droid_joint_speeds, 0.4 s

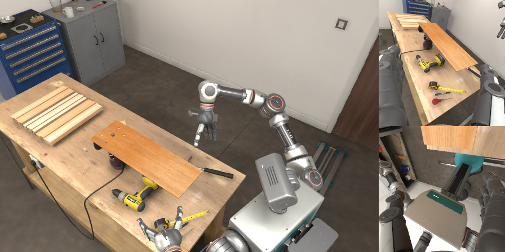R joints 118 20 -95 70 -36 98 -52, 482 -14 494, -34 36 -87, 23 -86 -45, 126, tips 0 -75 145, 23 74 147, 0 74 147, -23 74 147. L joints 5 59 77 142 -74 92 -61, 300 364 480, 90 -36 -25, -32 -93 17, 126, tips 0 76 145, 23 -74 147, 0 -74 147, -23 -74 147. Torso joints 768. Base. Camera -193 665 1501, 54 -47 -69, -65 -76 2

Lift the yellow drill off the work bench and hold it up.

[0.00, 0.00, 0.00, -0.01, 0.00, 0.00, -0.01, 0.00, 0.000, 0.000, 0.000, 0.000, 0.000, 0.000, 0.000, 0.000, 0.000, 0.000, 0.000, 0.000, 0.00, 0.01, -0.01, 0.01, -0.01, -0.01, 0.01, 0.00, 0.000, 0.000, 0.000, 0.000, 0.000, 0.000, 0.000, 0.000, 0.000, 0.000, 0.000, 0.000, 0.000, -0.012, 0.056, -0.022]
